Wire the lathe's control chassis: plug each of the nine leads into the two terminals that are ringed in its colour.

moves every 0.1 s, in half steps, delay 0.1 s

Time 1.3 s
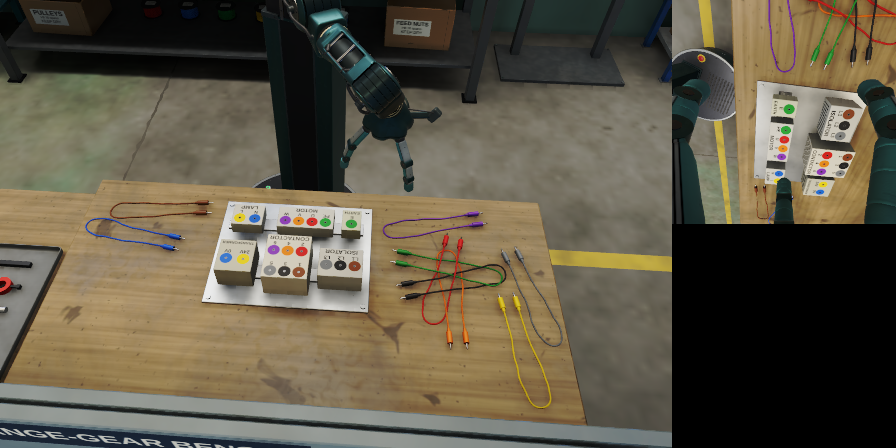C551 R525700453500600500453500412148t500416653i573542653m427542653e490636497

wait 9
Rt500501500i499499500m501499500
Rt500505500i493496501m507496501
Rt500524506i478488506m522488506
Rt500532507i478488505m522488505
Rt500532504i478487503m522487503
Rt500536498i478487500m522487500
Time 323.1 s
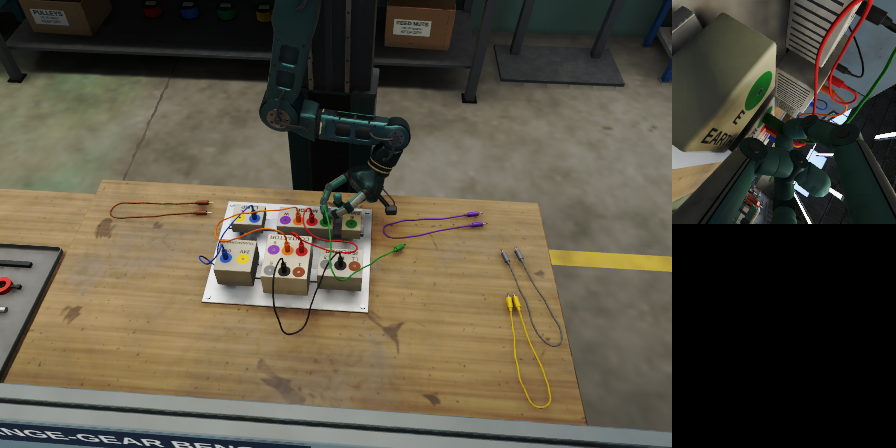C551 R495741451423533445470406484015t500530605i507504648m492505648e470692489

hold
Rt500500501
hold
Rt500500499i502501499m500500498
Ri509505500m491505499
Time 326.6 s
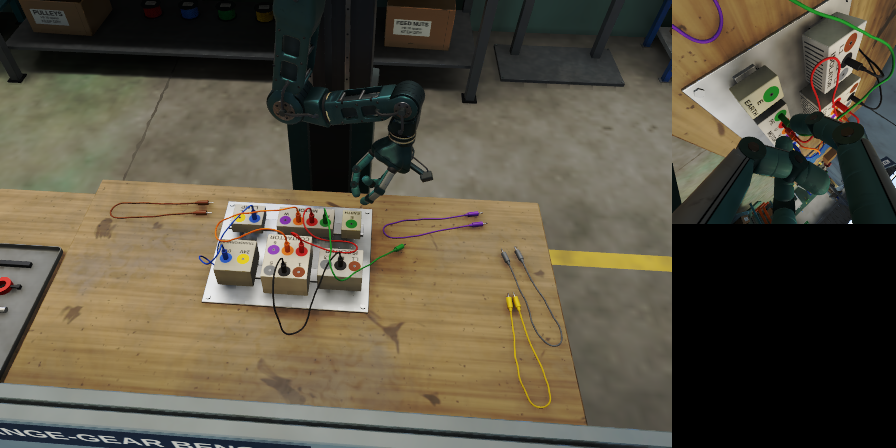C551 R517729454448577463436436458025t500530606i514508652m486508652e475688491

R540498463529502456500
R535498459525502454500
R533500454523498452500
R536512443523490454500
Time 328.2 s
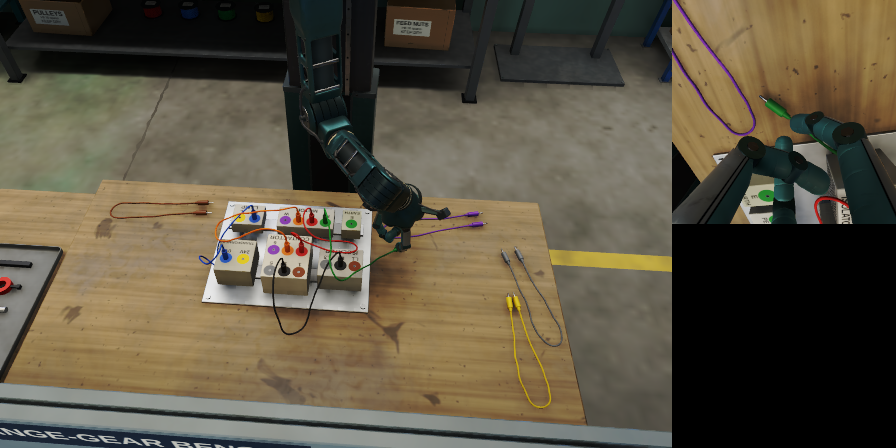C551 R535745435503600504428505431025t500530606i514508652m486508652e493690482

R500532500506502494500
R500526502
R502522502
R502516502
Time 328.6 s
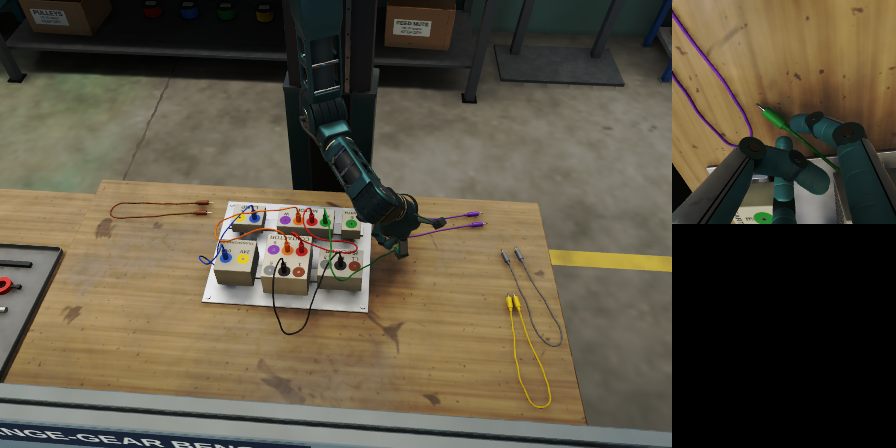C551 R535752435507599507428510432024t500530606i514508652m486508652e493690480

R502510502
hold
hold
hold
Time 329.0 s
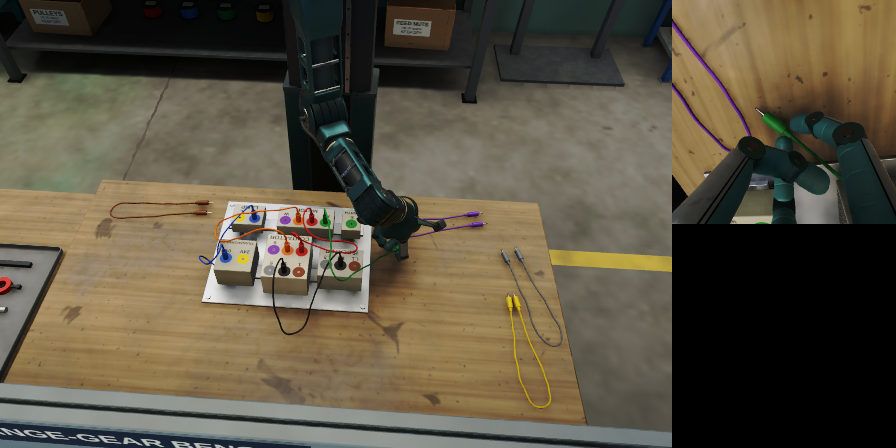C551 R535753436507600507428510432024t500530606i514508652m486508652e493690480

Ri489494494m511494494
hold
Ri489494493m511494493
Ri489494493m511494493
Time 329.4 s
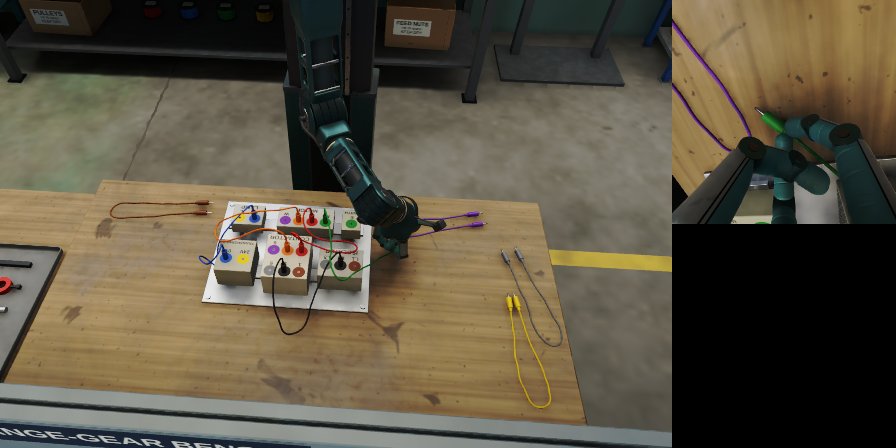C551 R535753436507600507428510432017t500530606i509505650m491505650e493690480

hold
Rt500499498
hold
Rt500499498
Rt500500498
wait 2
R500488500t500501503
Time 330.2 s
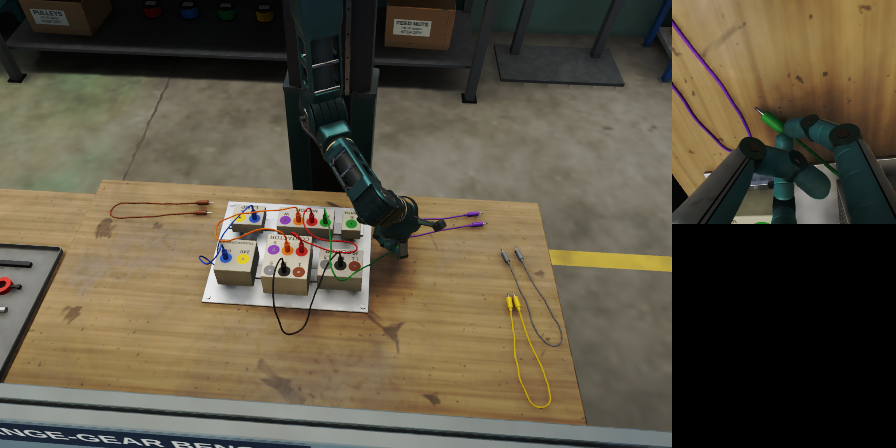C551 R535753436507600507428510432016t500529603i508505649m491505649e493690480

R500476500
R500468500
R500468500t500500501
R500478500t500499499
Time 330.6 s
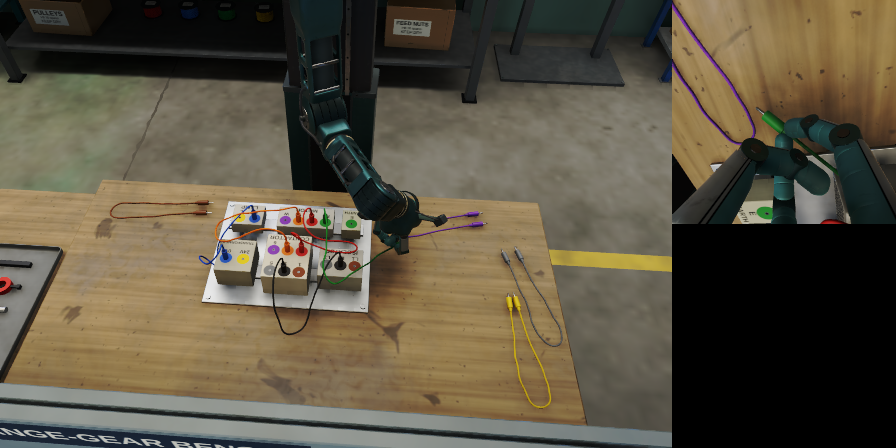C551 R535748436507600507428510432016t500530606i508505649m491505649e493690481

hold
hold
hold
R506484494
R513472485
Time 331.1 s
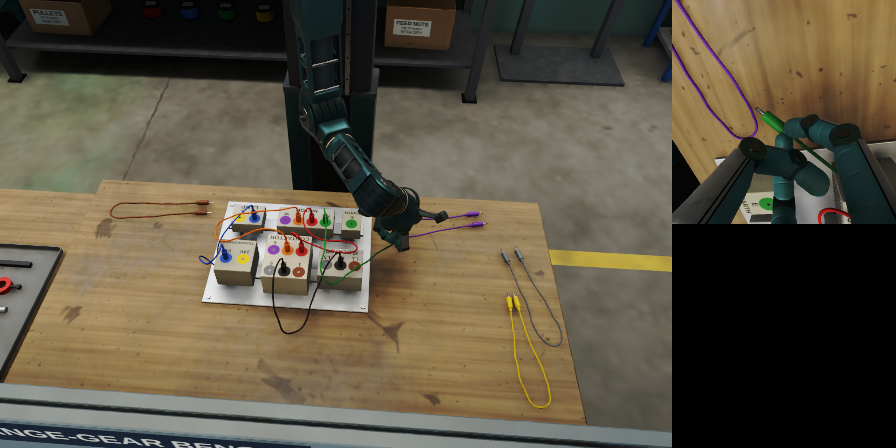C551 R535746436507600507428510432016t500529605i508505649m491505649e493690481

R537468461498502504500
R560474438497504510500
R577478419497500516500
R582480414501496520500
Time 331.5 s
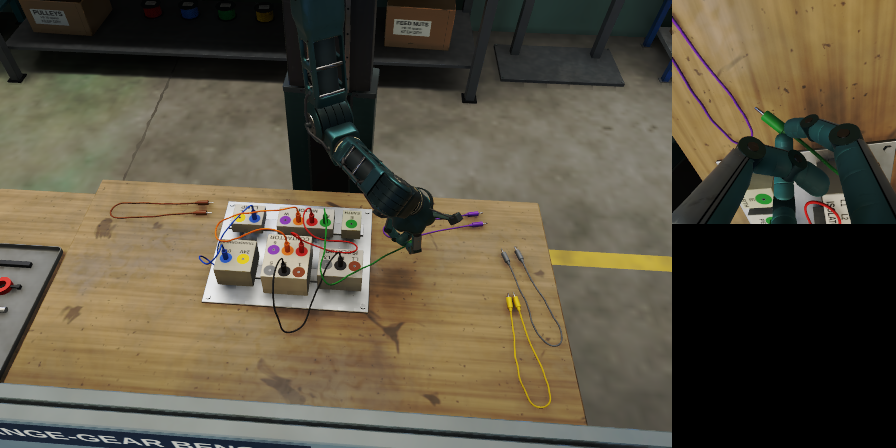C551 R542741428504600505426506433016t500529605i508505649m491505649e498689472

R580482416504494522500
R575484425502494524500
R570480433498496522500
R564470443498496522500
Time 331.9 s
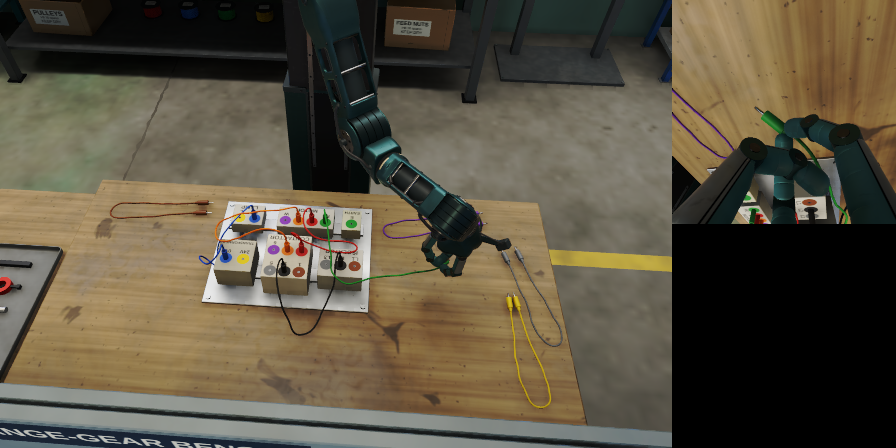C551 R558737411487599507429495430016t500529605i508505649m491505649e516678450

R563448458494498524500
R564426474490498527500
R558414498485502521500
R547410517483506511500
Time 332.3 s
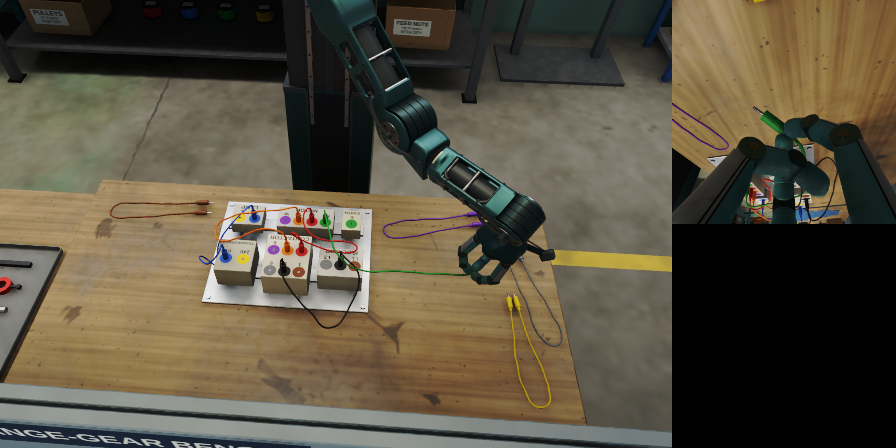C551 R571727402469595502432480429016t500529605i508505649m491505649e534660437

R534424526478510500500
R526436528473512490500t500501501
R520446531471516482500t500500499
R520448533468516476500
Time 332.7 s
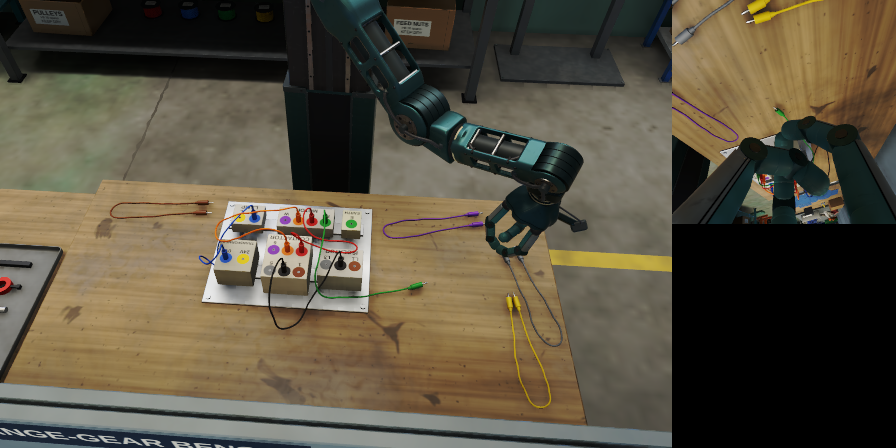C551 R580710406468594489428468438012t500529605i506503647m494504648e538663444

R517448539466516474500t500500499
R507448546466514472500
R488452557468510474500t500500501
R468462564470506476500
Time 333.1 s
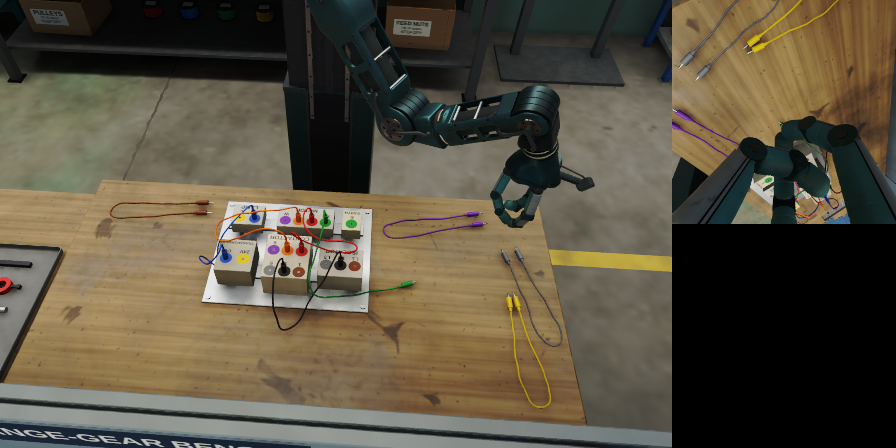C551 R584699413484594469416470454012t500529604i506503647m494504648e532673456

R441480570471504484500t500500502
R419498570469502492500
R404516565468500506500
R400530555471500518500
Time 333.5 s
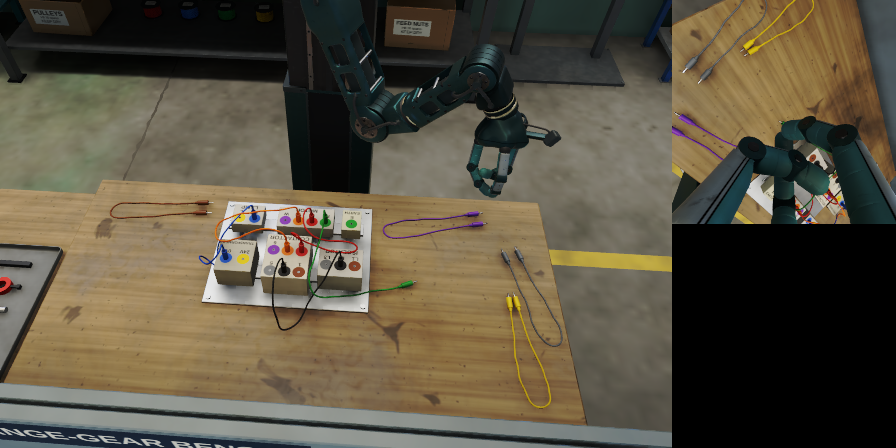C551 R573694427494586450411473463012t500529606i506503647m494504648e518684472

R399544547476500528500t500500498
R401552541480502535500
R404556537487504541500
R406560537491506543500
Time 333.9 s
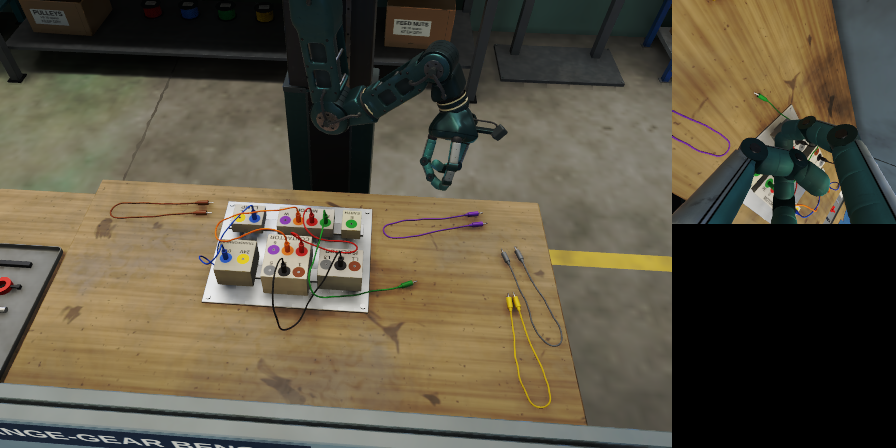C551 R551702437481573435418452470012t500529605i506503647m494504648e497690484

R412568538493508541500t500500501
R416574538497510538500
R414568532503514544500t500500502
R413562524507518550500
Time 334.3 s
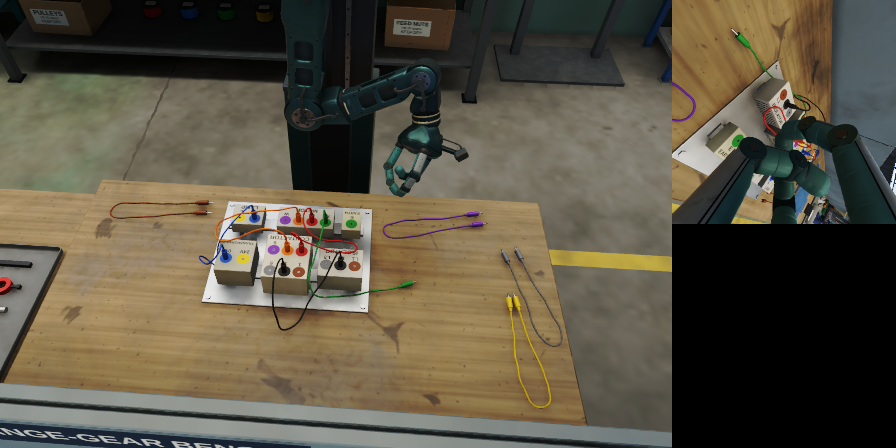C551 R532715444458560432434428478012t500529605i506503647m494504648e483690487

R423568517512520551500
R437574514511520545500
R457562513508516534500t500500498
R473542512505510520500
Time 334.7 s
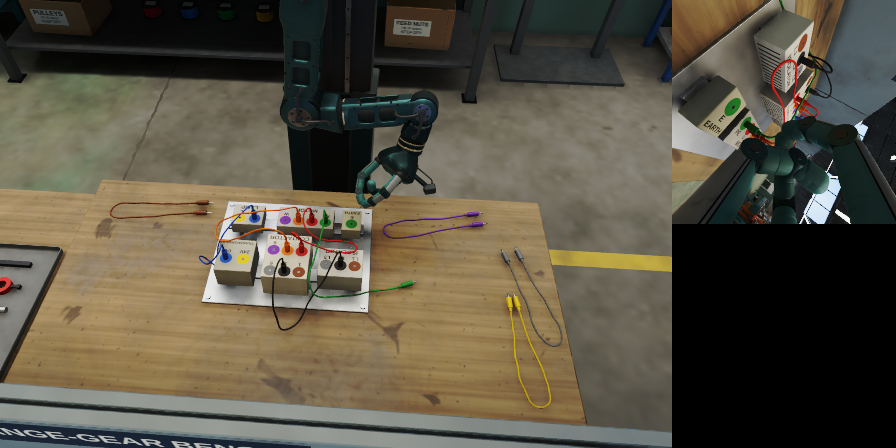C551 R514729448430543443461410480012t500529607i506503647m494504648e482689487

R486520507
R494506502
hold
Rt500500501
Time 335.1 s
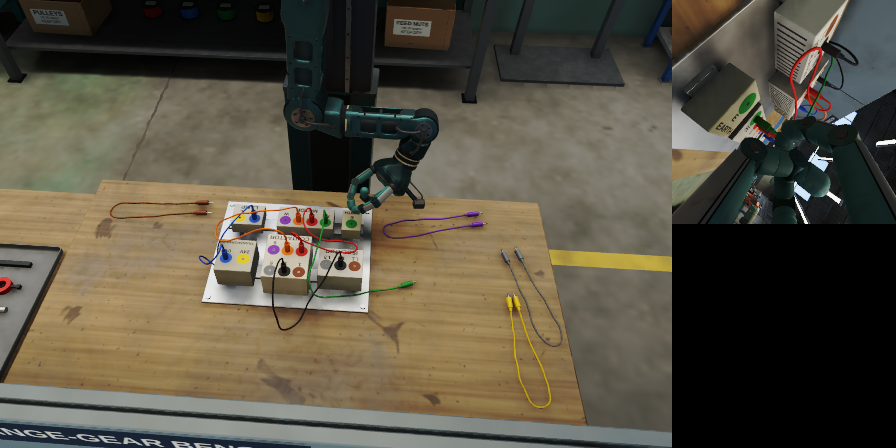C551 R510735450424538447468407480012t500529605i506503647m494504648e484690487

Rt500500502i508505505m492505505
Ri510506505m491505505
hold
R500500500
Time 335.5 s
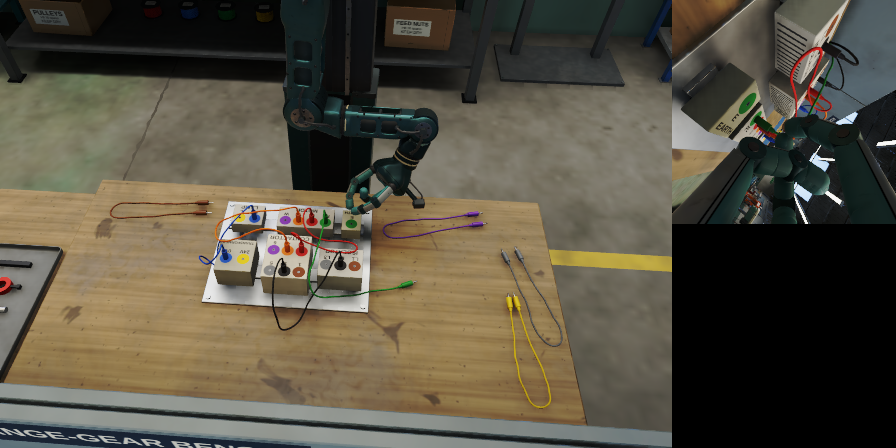C551 R510735450424538447468408480020t500529606i511506651m489507651e483690487

Rt500500498
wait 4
Rt500500501
Rt500500502
hold
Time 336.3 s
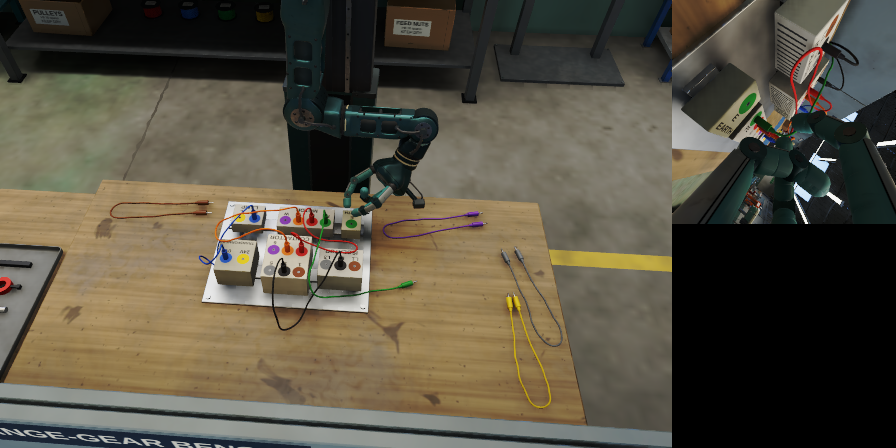C551 R510735450424538447468408480026t500529606i515509652m485509653e483690487

hold
R517498507500498498500
R535492512502498494500
R552484500507496485500
R557478484514496475500
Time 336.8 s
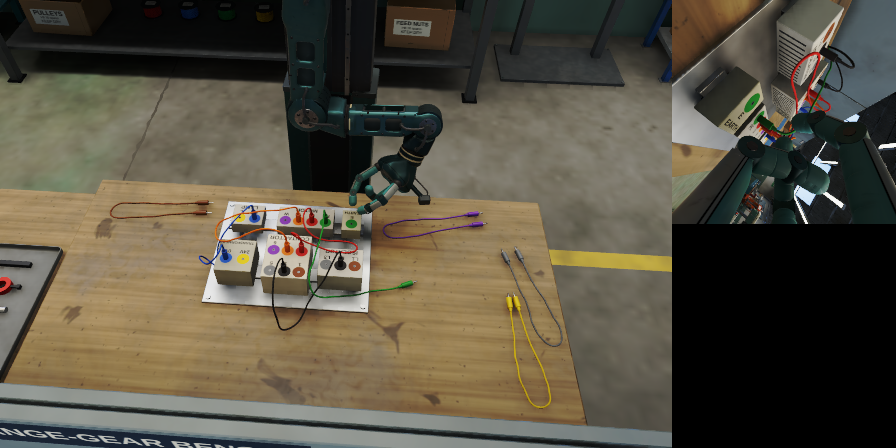C551 R515734451426541446465409478026t500529607i515509652m485509653e485690487

R538476465524500468500
R515478453533502462500
R506484447535506457500
R510490447533510454500
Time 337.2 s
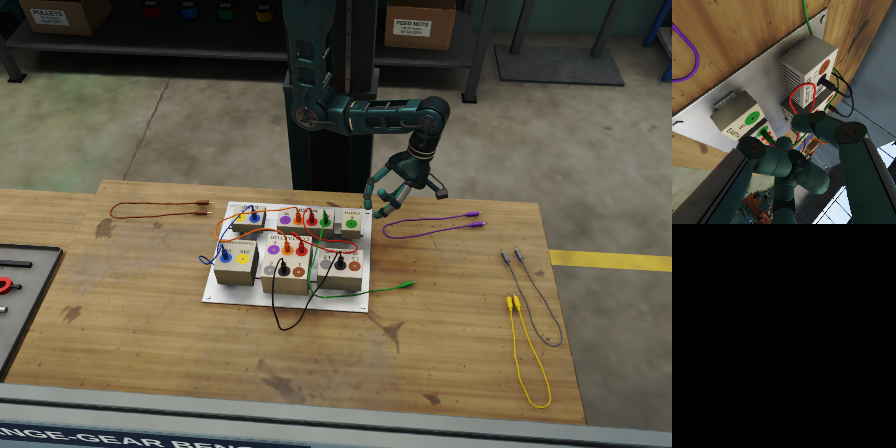C551 R522730444440567457444426462026t500529607i515509652m485509653e488690487

R512492445531514452500
R512494447529518452500
R510496447529522450500
R508498445528524446500
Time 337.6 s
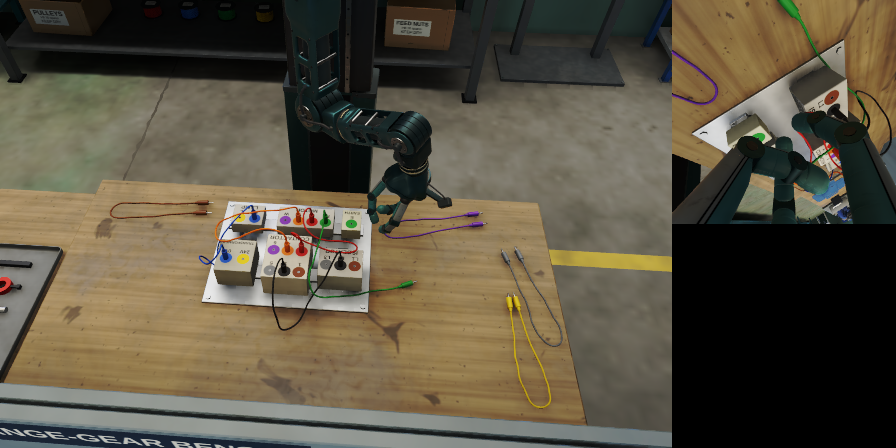C551 R526729434464592481419460457026t500529607i515509652m485509653e491690486

R502498446530524442500
R500500446532522440500
R500502442530516434500
R502506438523512430500
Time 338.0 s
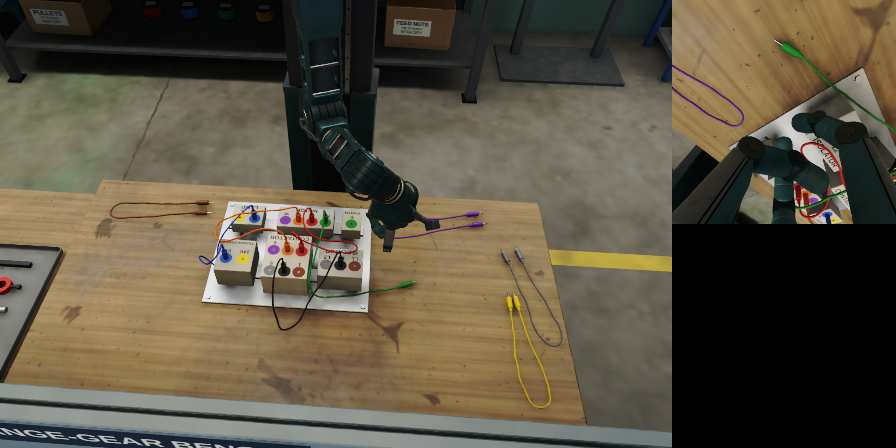C551 R528729423505600506406507467026t500529607i515509652m485509653e494689477

R503516434512508435500
R506530435502502446500
R507554457502494468500
R507572483503488490500
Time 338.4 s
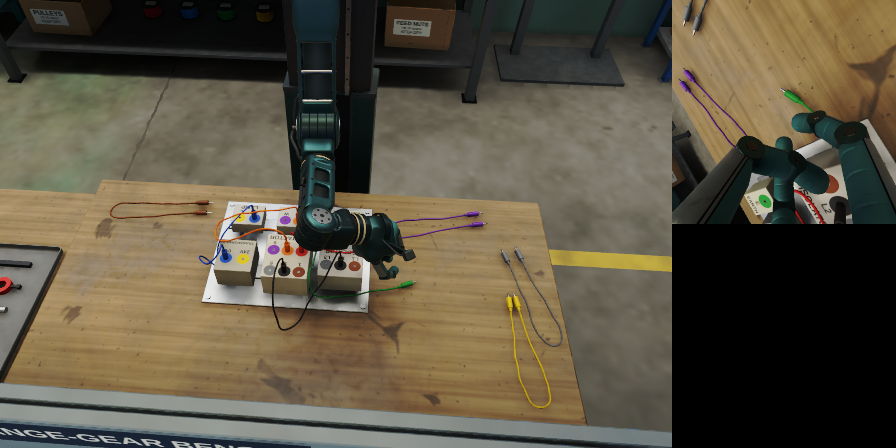C551 R530733410547587514417549473026t500529607i515509652m485509653e491687465

R510570501
R511552507500496502500
R506528506
hold
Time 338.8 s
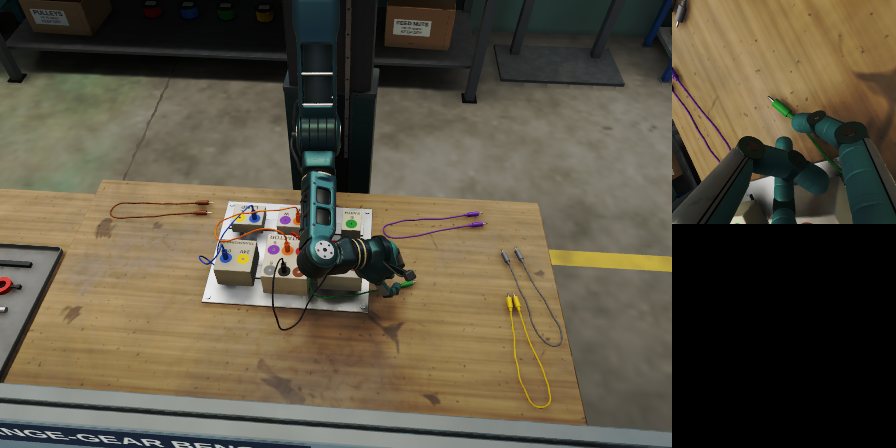C551 R532746410547586518419550469026t500529607i515509652m485509653e491685457

hold
hold
R506512504
R515524507
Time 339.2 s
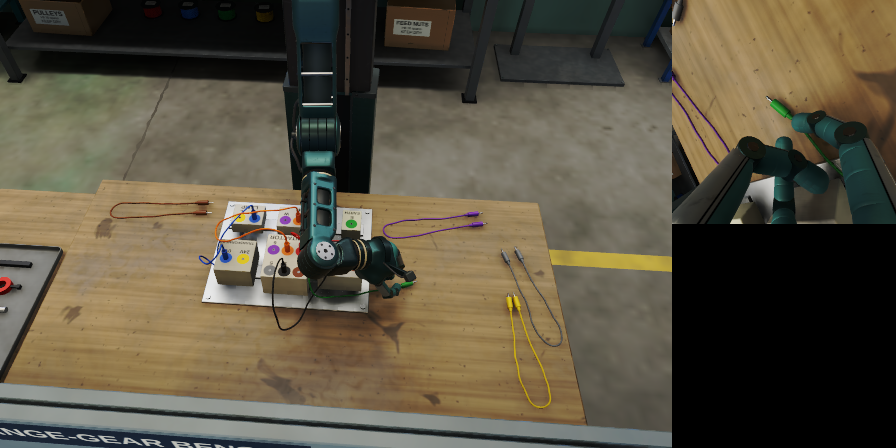C551 R532747410547587518419550469026t500529607i515509652m485509653e491685457

R517530507
R512530505500502500500
R508526503
R506520502
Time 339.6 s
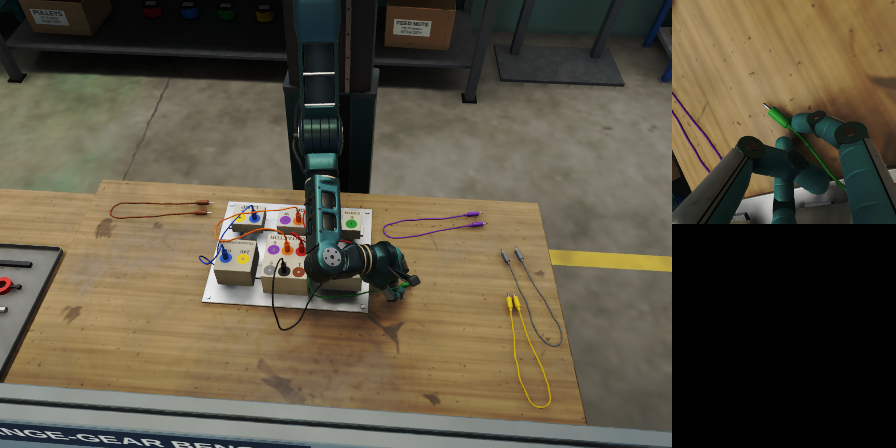C551 R535753411547587518419550470026t500529607i515509652m485509653e492684456

R504514500
R502512502m499501500
Rm497502501
Ri503502503m495503502
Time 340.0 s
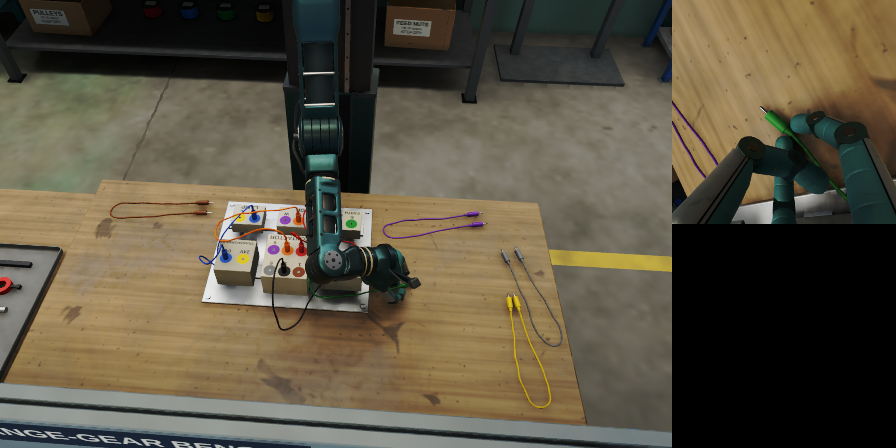C551 R535755411547586517419550470024t500529607i514508651m486508651e492684454

Ri503502503m493504503
hold
Ri495497500m505497500
Ri489494494m511494494
Rt500500499
